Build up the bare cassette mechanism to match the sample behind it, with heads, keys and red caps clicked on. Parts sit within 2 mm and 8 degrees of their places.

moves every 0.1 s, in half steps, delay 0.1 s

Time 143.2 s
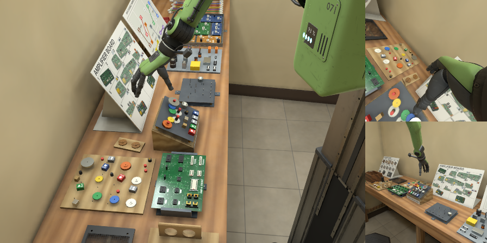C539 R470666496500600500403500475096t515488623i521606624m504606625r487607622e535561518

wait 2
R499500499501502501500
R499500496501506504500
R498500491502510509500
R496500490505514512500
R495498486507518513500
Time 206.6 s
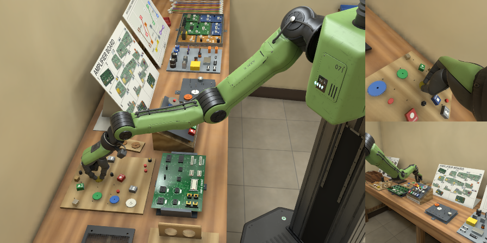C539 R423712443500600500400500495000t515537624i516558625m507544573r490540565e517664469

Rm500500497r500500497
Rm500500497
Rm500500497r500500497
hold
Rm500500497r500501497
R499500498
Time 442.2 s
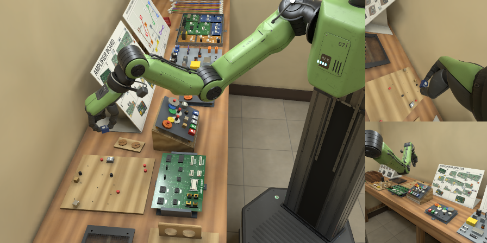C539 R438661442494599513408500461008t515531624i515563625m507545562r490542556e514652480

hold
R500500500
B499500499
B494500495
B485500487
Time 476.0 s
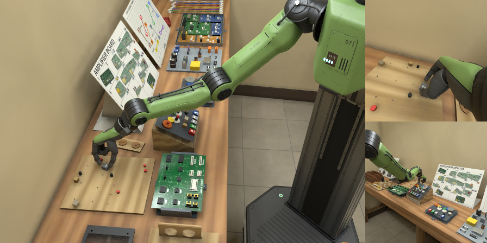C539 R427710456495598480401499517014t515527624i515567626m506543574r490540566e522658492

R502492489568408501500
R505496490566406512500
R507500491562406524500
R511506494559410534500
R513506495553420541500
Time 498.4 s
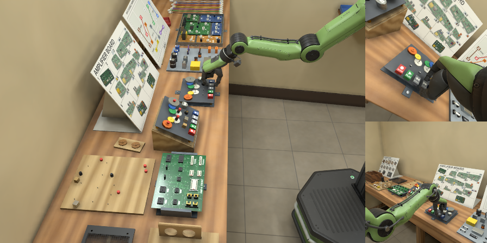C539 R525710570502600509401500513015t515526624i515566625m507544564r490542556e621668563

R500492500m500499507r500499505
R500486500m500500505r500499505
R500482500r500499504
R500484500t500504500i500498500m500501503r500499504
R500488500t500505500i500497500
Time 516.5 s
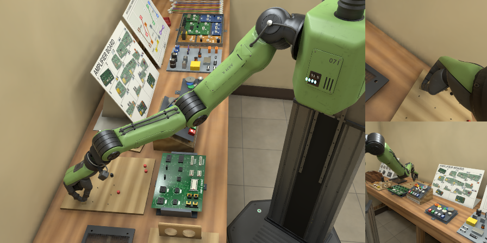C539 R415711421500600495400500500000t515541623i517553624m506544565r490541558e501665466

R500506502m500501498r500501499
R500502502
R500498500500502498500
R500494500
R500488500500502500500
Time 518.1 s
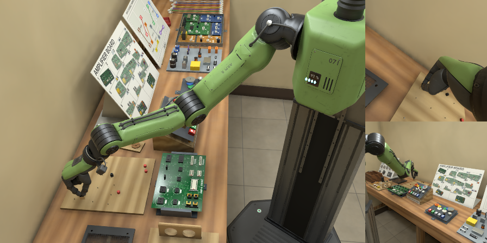C539 R416702421500600495400500503000t515541623i517553624m507545563r490542556e499663466

R509402494
R513396492500504500500
R516392489
R522394486500498498500
R527396481502494500500
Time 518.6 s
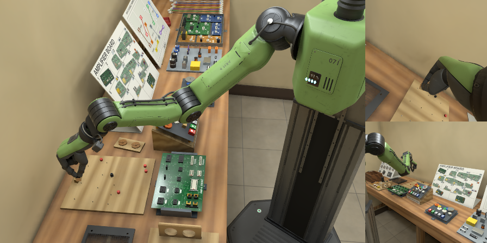C539 R419676419499600494400500506000t515541623i517553624m507545563r490542556e495657464

R537402478502490500500
R550422470500486500500
R559448462500482500500
R559480462502482498500
R549500468502484498500
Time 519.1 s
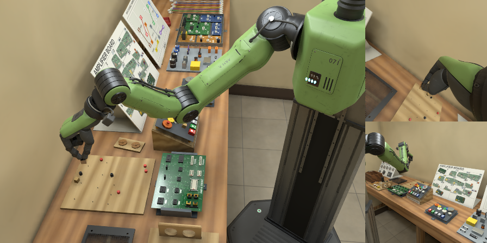C539 R429658413499600494400499497000t515541623i517553624m507545563r490542556e494655458

R529508481500490500500
hold
R502500498
hold
hold
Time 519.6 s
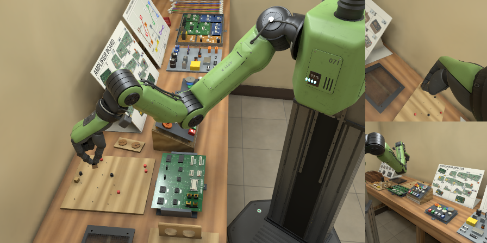C539 R436658408500600495401500489000t515541623i517553624m507545563r490542556e497657456

hold
B498500498
B492500493
B482500485
B472500479
R505496507 B463500476
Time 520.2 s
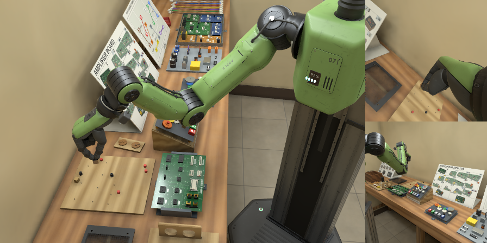C539 R435658416500600495400500492000t515541623i517553624m507545563r490542556e499657462

R505496505 B455500469
B447501461
B441501453
B436502448
R503498503 B432502442
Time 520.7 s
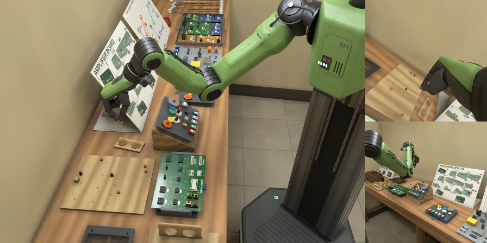C539 R450658463499600495400500508000t515541623i517553624m507545563r490542556e524657502

B429503438
B428503436
B427503435
R500498500 B428503436
B431503436
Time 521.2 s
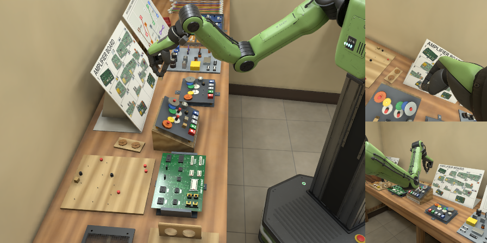C539 R482658522498600495405500530000t515541623i517553624m507545563r490542556e562657544

B434503438
B439503444
B445502450
R500500497 B452502456
B460501463
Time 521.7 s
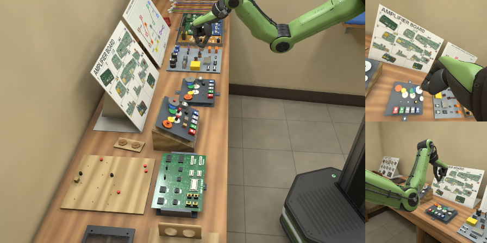C539 R517658564497600496412499548000t515541623i517553624m507545563r490542556e594657567

B469501471
B478501480
B487500488
R495502496
hold
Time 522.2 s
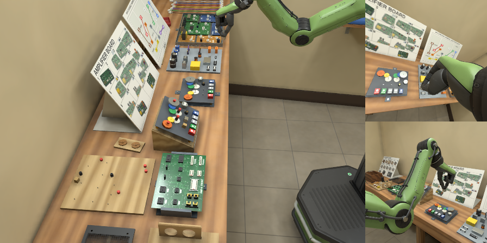C539 R537657582496600496417499555000t515541623i517553624m507545563r490542556e615657578

hold
hold
R503498503
hold
hold
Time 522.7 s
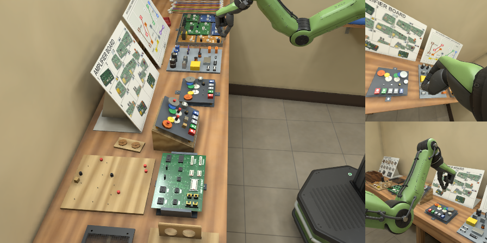C539 R537658581497600496417500555000t515541623i517553624m507545563r490542556e615657578

hold
R485496490500494500500
R468494476500486500500
R449498461500478500500
R438510452500476500500
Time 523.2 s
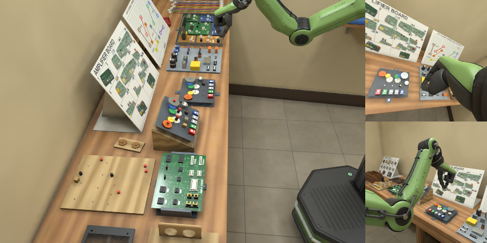C539 R533657579497600496414500550000t515541623i517553624m507545563r490542556e611655574

R435536453500476500500
R440564456500480500500
R453586465500484500500
R464596472500488503500
R474602481500490503500
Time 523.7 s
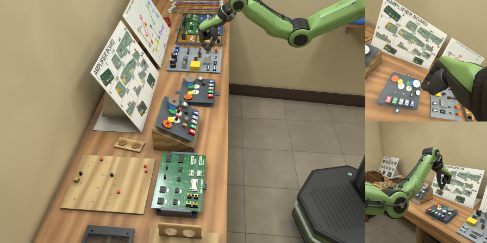C539 R518671568499600495406501534000t515541623i517553624m507545563r490542556e609654566

R482600484500492500500
R488588490500494500500
R491570492
R494552495500498503500
R497536497
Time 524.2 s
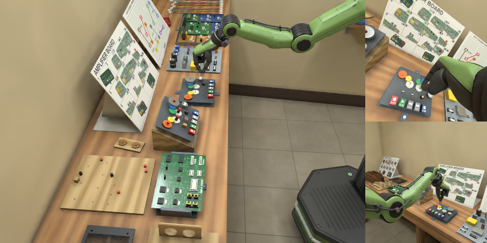C539 R514693565499600495404500529000t515541623i517553624m507545563r490542556e611657564

R498518499500498500500
R500506500
R500500500500500500500
hold
hold
R507506498
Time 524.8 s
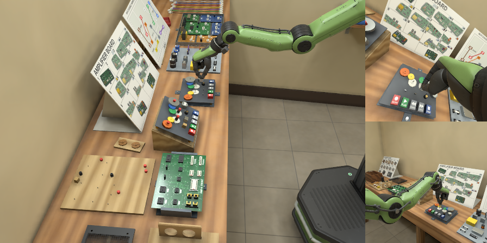C539 R514696565499600495404500528000t515541623i517553624m507545563r490542556e611657563

R512514495
R512528495
R508536497500498500500
R504536498
R503526500
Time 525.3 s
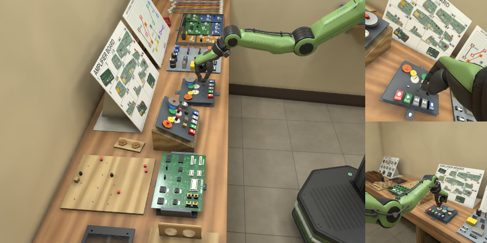C539 R516702564499600495404500527000t515541623i517553624m507545563r490542556e614661563

R500514500
hold
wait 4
R502500501
R502502501
R500504500
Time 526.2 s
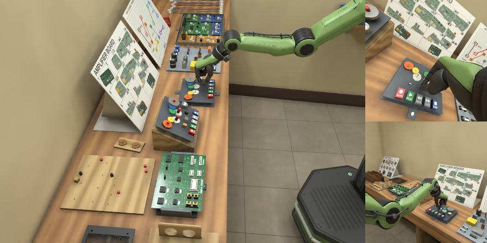C539 R516705564499600495404500527000t515541623i517553624m507545563r490542556e614661563

R500506500
hold
R500504500
R500504500
R500506500
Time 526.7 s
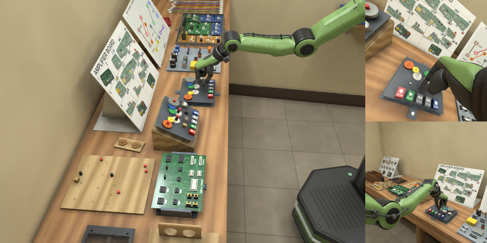C539 R516706564499600495404500527000t515541623i517553624m507545563r490542556e614661563

hold
hold
R501508498
R501512498
hold
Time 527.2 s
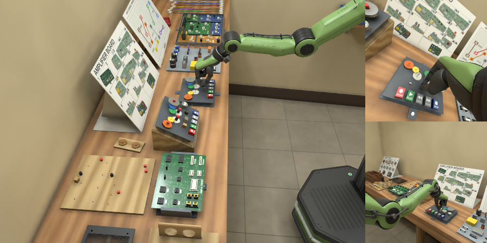C539 R516706564498600495404500527000t515541623i517553624m507545563r490542556e614661563

hold
R501508498
R501504498
R500500500
R500496500
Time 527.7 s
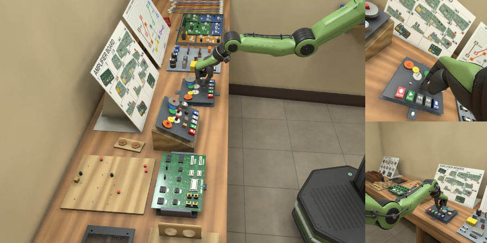C539 R516706564498600495404500527000t515541623i517553624m507545563r490542556e614661563

R500492500
R500490500
hold
hold
hold
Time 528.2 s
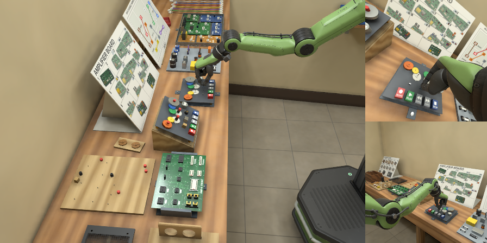C539 R516705564499600495404500527000t515541623i517553624m507545563r490542556e614661563

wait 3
R503504500
hold
R503506500
R500504500
R500506500
